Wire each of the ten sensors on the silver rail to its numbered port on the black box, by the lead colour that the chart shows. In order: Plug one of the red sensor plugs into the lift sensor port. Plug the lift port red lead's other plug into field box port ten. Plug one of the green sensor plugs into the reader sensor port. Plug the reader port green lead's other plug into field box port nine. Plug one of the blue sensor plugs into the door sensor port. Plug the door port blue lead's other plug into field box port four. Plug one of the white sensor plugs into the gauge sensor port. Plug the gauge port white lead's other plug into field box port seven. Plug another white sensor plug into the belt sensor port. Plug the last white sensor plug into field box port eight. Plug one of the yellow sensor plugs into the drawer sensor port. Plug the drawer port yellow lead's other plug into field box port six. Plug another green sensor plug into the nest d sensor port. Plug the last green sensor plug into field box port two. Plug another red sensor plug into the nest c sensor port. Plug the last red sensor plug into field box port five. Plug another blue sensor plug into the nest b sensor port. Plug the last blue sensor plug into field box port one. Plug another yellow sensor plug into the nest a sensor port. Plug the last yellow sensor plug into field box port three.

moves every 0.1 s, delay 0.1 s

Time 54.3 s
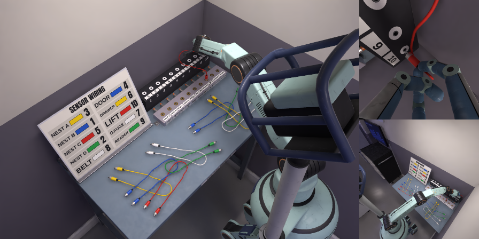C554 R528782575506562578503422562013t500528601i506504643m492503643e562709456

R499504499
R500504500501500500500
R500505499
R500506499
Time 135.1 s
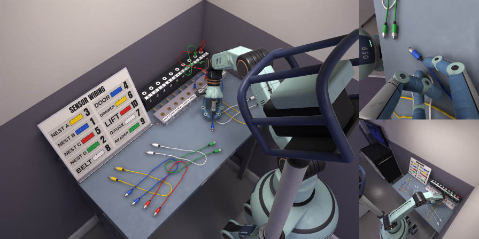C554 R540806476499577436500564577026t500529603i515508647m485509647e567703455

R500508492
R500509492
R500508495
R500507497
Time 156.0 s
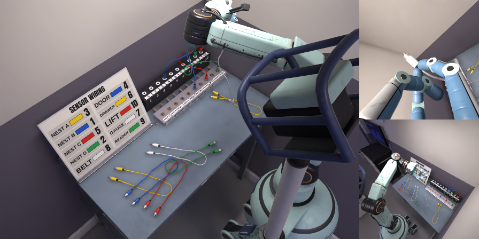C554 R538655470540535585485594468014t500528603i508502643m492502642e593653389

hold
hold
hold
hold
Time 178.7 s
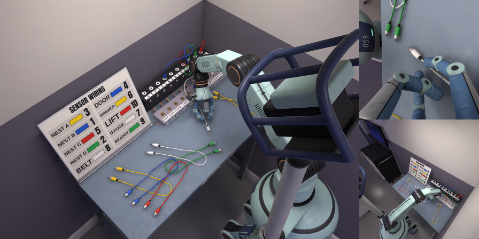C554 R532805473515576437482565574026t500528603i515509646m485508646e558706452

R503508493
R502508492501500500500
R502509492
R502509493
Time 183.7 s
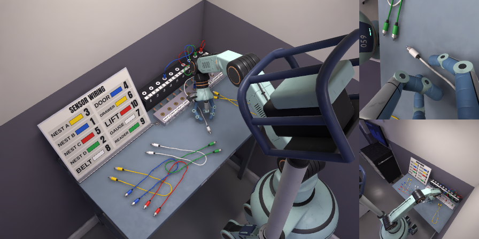C554 R532806474515577438483564575039t500528602i523513646m477513646e559707452

hold
hold
hold
Ri492495500m508495500
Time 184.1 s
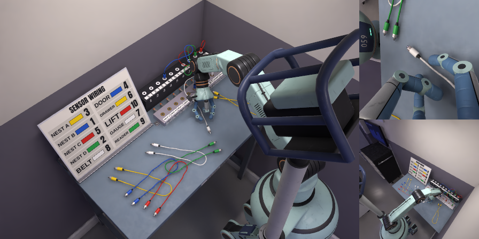C554 R532806474515577438483564575038t500528602i523514647m477513647e559707452

hold
Rm507496500
hold
hold
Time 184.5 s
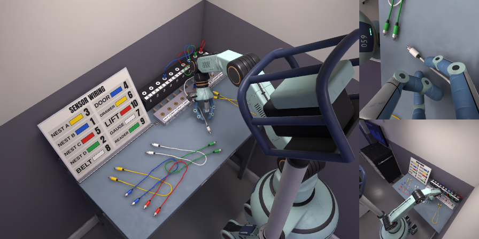C554 R532806474515577438483564575028t500528602i516509647m484509647e559707452

hold
hold
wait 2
R500501496500499500500
R501502492
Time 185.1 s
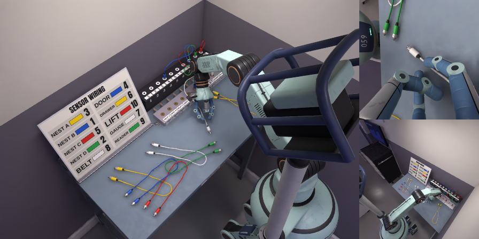C554 R532806474515577438483564575026t500528602i515509647m485508647e559707452

R501503491500498500500
R502504491500498500500
R502505492500498500500
R501507493
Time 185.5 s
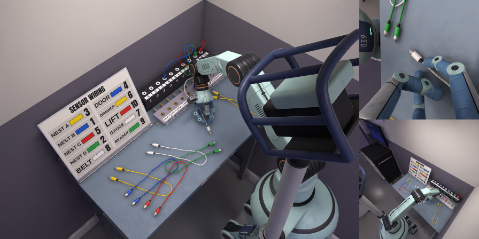C554 R533807471516577438481564574026t500528602i515509647m485508647e558705451

R500509496
R500510497
R500508498
R500504499
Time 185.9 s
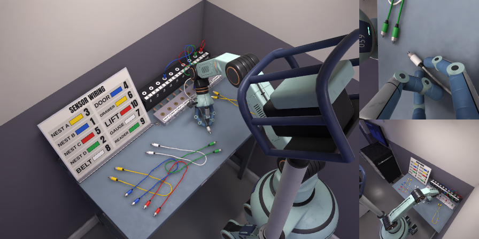C554 R533811468517577438480564574026t500528602i515509647m485508647e557706451

R500502499m500501500
Ri500502501m500503500
Ri500504501m499504501
Ri501505502m499506501
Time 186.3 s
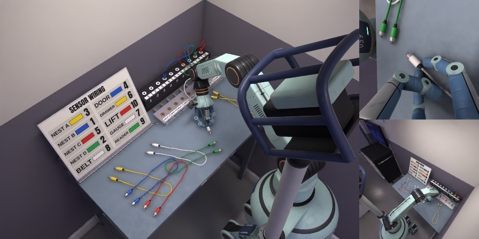C554 R533812468517577438480564574024t500528602i514507646m485507646e557706451

Ri491499500m509499500
Ri483492490m517492490
hold
Ri488494491m512494491
Ri490500495m510500495
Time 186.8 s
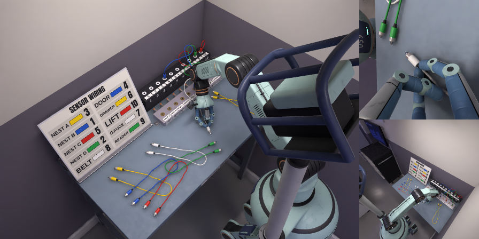C554 R533812468517577438480564574014t500528602i508502643m492503643e557706451

Ri491502496
Rt500500499m509501496
Rt500500498i491500496
hold
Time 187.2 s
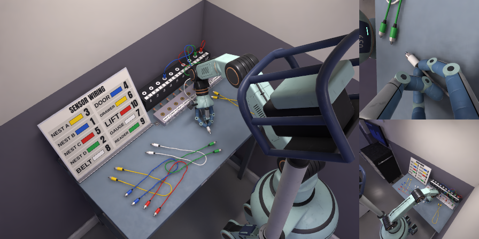C554 R533812468517577438480564574014t500528602i508503643m492503643e557706451

hold
hold
R500498500
R500495500
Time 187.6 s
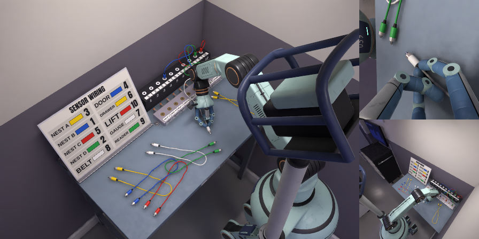C554 R533812468517577438480564574014t500528600i508503643m492503643e557706451

R500494500
R500494500
hold
R500499500
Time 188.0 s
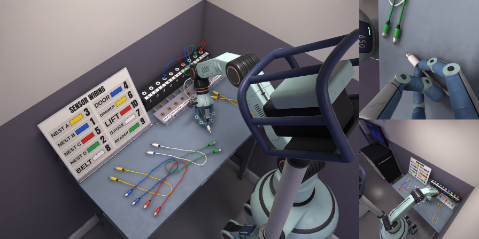C554 R533810468517577438480564574014t500528601i508503643m492503643e557705451

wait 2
Ri484492488m516492488
hold
Rt500500501i484494489m516493489
Ri485498492m515498492
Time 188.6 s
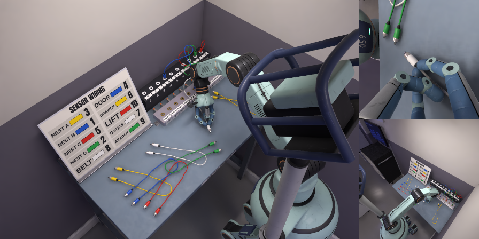C554 R533810468517577438480564574013t500528600i507499641m492499641e557705451

Rt500500502i485500492m515500492
hold
hold
hold
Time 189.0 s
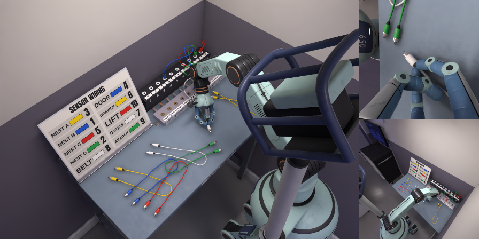C554 R533810468517577438480564574013t500528602i507499641m492499641e557705451

hold
R501487500
R500473502501500501500
R498462508507501502500
R495458515514502502500
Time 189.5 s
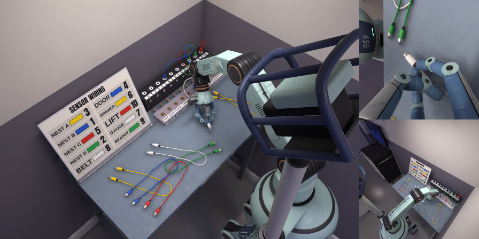C554 R533804468516577439480563575013t500528603i507499641m492499641e559701449

R492459525518503503500
R489466533519503503500
R487471538519503503500
R487473540519503503500
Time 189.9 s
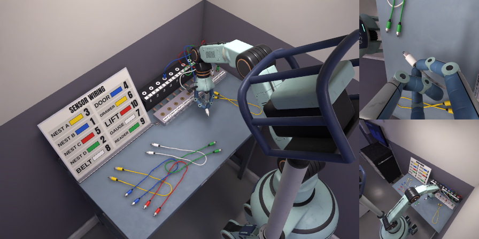C554 R530789477511589456480545587013t500528603i507499641m492499641e563687441

R487475541518503503500
R486478541518503503500
R485480543519503504500
R485482544519503504500
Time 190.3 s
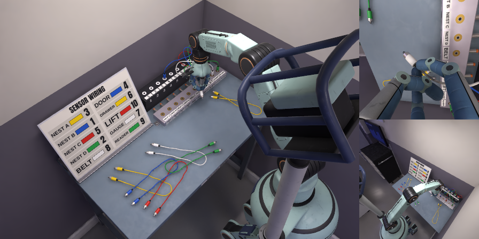C554 R523776497504599484484516597013t500528603i507499641m492499641e564684439

R486484544519503503500
R485485544519503503500
R485487544519503504500
R485490545520503504500
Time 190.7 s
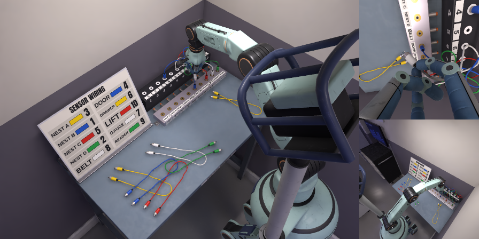C554 R516768517499599512488488599013t500528603i507499641m492499641e564685439

R485493546521503503500
R485497546522503503500
R485504546524504504500
R486511542525504505500
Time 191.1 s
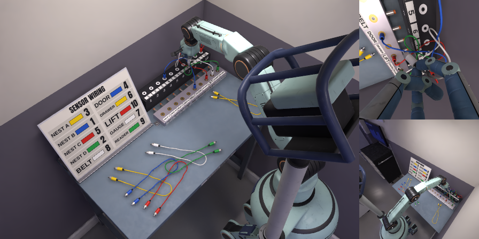C554 R510765536495593537494463593013t500528603i507499641m493499641e561690442

R490520528521503504500
R494526514515502503500
R497525505
R499519501
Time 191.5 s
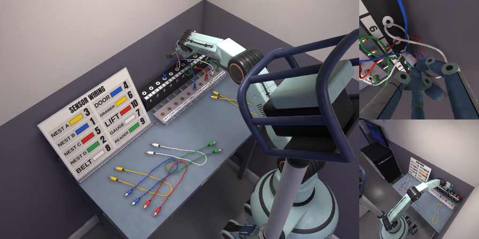C554 R505771552493575566502434575013t500528603i507499641m493499641e557695444

R500510499
R501504499501500500500
hold
hold
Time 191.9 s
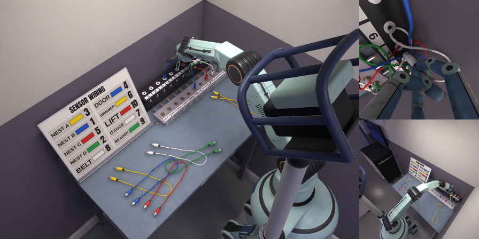C554 R505776552492574567502433574013t500528603i507499641m493499641e556697444

hold
hold
hold
R500504500502500499500
R500507500504500499500
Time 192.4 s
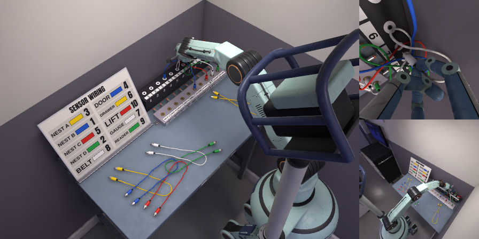C554 R505776552492574567502433574013t500528603i507499641m493499641e557697444

R500509500505500498500
R499509500505500498500
R499508499505500499500
R499505499504500499500
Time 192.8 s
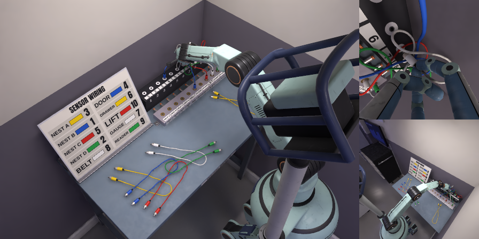C554 R505779552494570571501428570013t500528603i507499641m493499641e555698444

R500502500
hold
hold
hold
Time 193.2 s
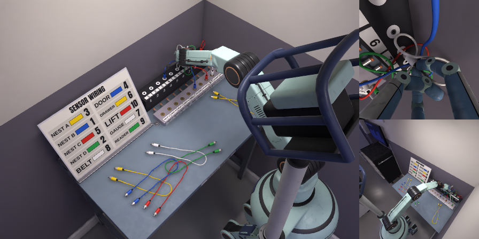C554 R504781552494567574500426567013t500528603i507499641m493499641e554698444

hold
R499502500499500499500
R499503500499500498500
R500504500
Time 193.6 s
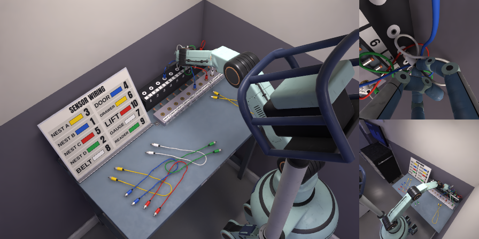C554 R504781552495567574500426567013t500528603i507499641m493499641e554699444

R500504501
R500504500
R500506500
R500508499
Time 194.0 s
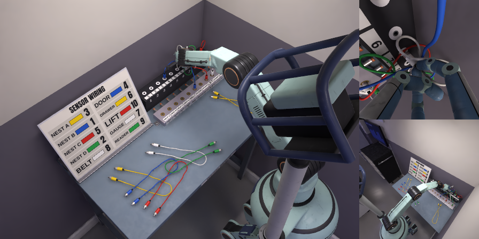C554 R504782552496567574499426567013t500528603i508499641m493499641e554700445

R500510499
R500511499t500500498
R500513499
R500514499t500500499i485494490m515494490
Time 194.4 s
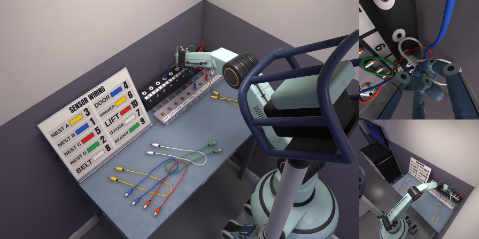C554 R504784551496567574499426567014t500528602i508503642m492503642e553700445

R500516499i485492490m515492490
R500518499t500500501i485492490m515492490
R500519499
R500517500
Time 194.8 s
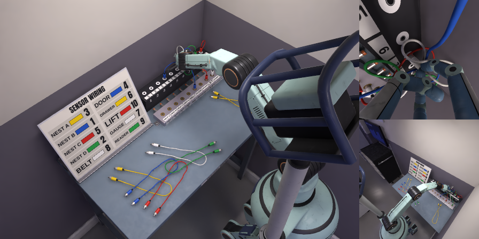C554 R505786551495566575499425566018t500528601i508508643m491508643e553701445

hold
R500511501
R499506502
R499501503
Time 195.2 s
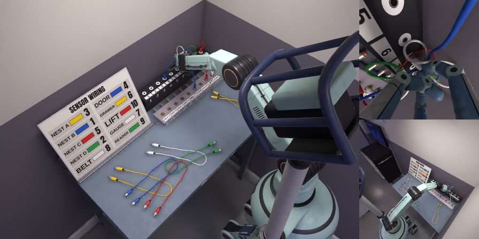C554 R505786551495566575499425566020t500528602i508510643m491510643e553701445

R500497503
R500496502
R499497501
R499498500
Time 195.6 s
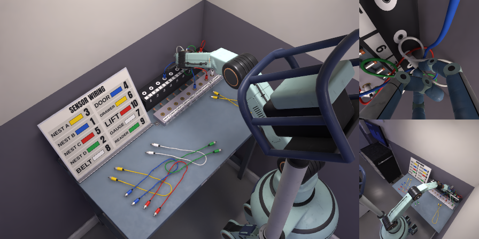C554 R505785552496567574499426567015t500528602i508502642m491502642e553700445

Rt500500501
Ri485497491
hold
R500499500t500500498
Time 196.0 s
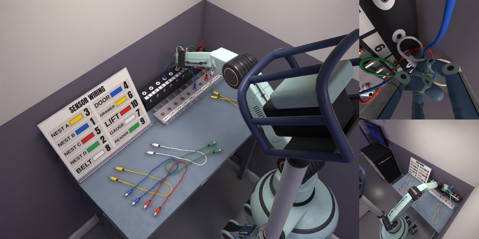C554 R504784552496567574499426567014t500528603i508501642m491501642e553700445

R500497500
R500494500
R500493499
R500493500
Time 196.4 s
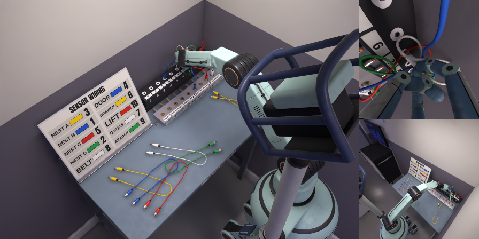C554 R504783552496567574499426567012t500528601i507499641m493500641e554700445

hold
hold
hold
hold
R502500499502500499500
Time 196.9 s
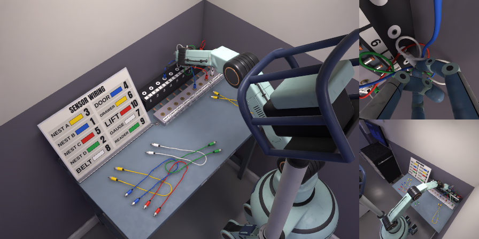C554 R504781552496567574499426567012t500528601i507499641m493500641e554699444

R504499499504500499500
R505499498506500499500
R505499498507500499500
R503501499505500499500
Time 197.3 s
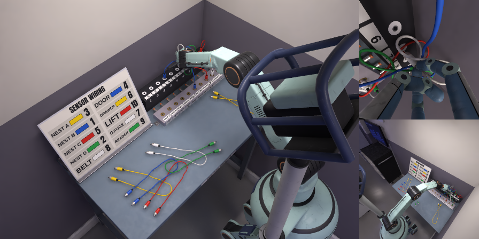C554 R506781552496564576498423564012t500528601i507499641m493500641e554697443

R501504500
R500505500
R499503499
R498501498
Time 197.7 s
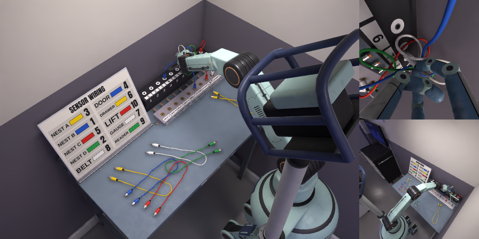C554 R507782551497560580497420560012t500528601i507499641m493500641e554698443

R497501496
R496501495
R495500494
R495500493
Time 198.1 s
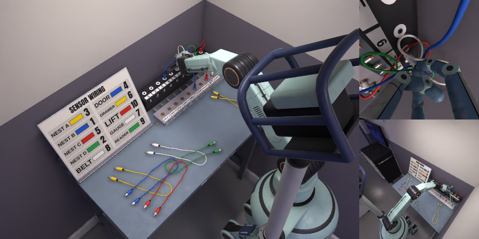C554 R505782550497560580497420560012t500528601i507499641m493500641e553697443

R494500492
R493500491
R493499492
R497498496
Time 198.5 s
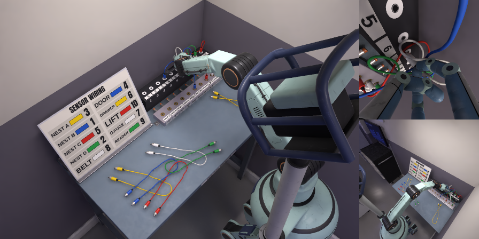C554 R503782546497560580497420560012t500528601i507499641m493500641e552697441

R501496501
R503494506
R503494509
R504498510
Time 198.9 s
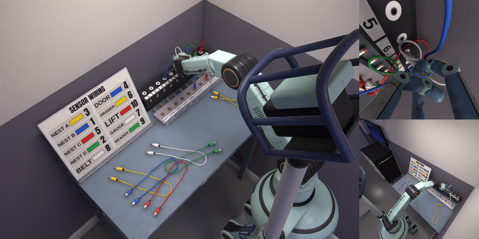C554 R502780546497560580497420560012t500528601i507499641m493500641e552696440

R505503510
R504505508
R502504505
R501502502
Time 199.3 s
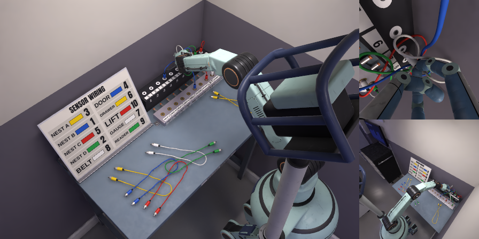C554 R504781550497560580497420560012t500528601i507499641m493500641e553698442

hold
hold
R500501501498500502500
R500501501496500504500
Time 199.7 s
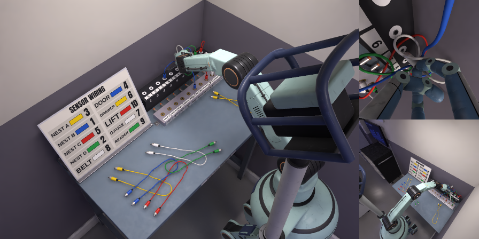C554 R504781551497560580498420560012t500528601i507499641m493500641e553698443

R501502501497500503500
R500503500
R500504499
R500505499
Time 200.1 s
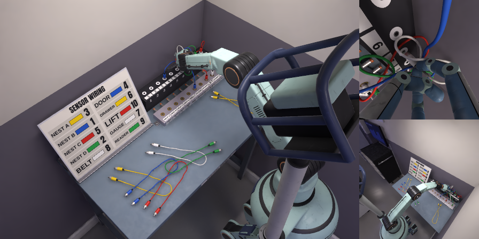C554 R505782551495563578500422563012t500528601i507500641m493500641e554698444

R500506499
R500507499
R499508499
R499509500
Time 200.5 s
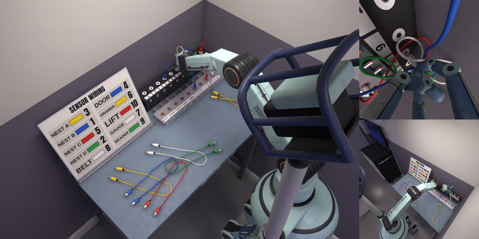C554 R505783551495562578500422563012t500528601i507501641m493502641e554698444

R500510500
R500511499t500500502
R500512499
R500513500i486493490m514493490
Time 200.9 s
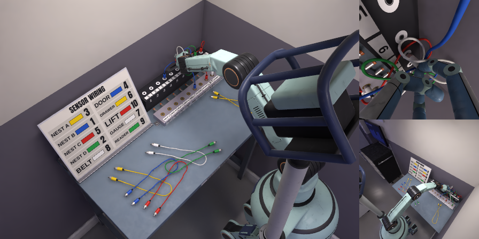C554 R505784550494562578500422562014t500528602i507504642m493504642e553699444

R500512501t500500498
R500513500i486494491m514494491
R500515500
R500515501
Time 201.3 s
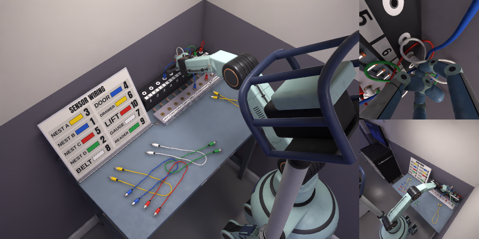C554 R505786550494562578501421562015t500528600i507506642m493506642e553699444

R500515502
hold
hold
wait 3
R500510503
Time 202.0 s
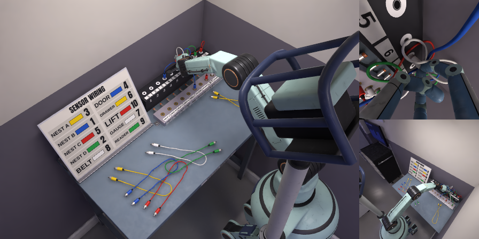C554 R505786549494562579501421562017t500528600i507507642m493508642e553700444

R500506504
R500501504
R500497504
R500496503
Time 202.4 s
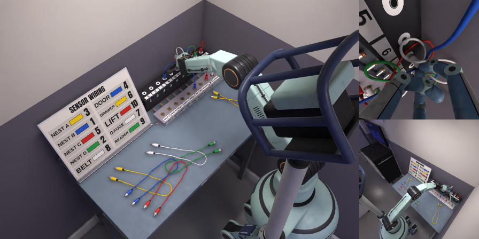C554 R505785550495562578500422562014t500528600i507504642m493504641e553699444

R500496502t500500501i486497492m514497492
Rt500500502i486499493
Ri486501493m514500493
hold
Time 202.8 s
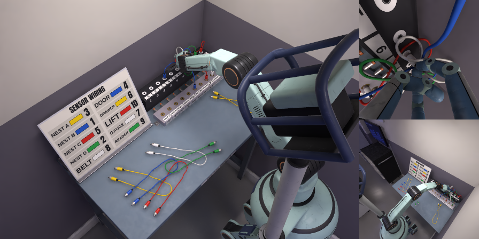C554 R505784551495563578500422563012t500529601i507499641m493500641e553699444

hold
Rt500500499i507504502m493504502
Rt500499498i509505500m491505500
Ri508505499m492505499
